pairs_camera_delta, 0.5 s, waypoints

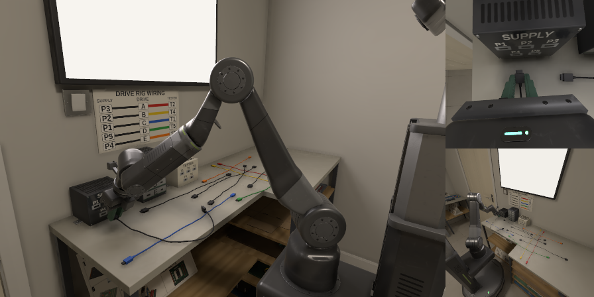R -353 217 814, -43 76 48, 55 -20 81, 19. Base. Camera 459, 2 -97 -25

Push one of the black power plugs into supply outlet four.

position x=-21 y=+3 z=+7 rotation rx=-0.2 ry=+1.5 rz=+0.7 grip=-18 | base forward=+0 left=+0 turn_left=+0.0
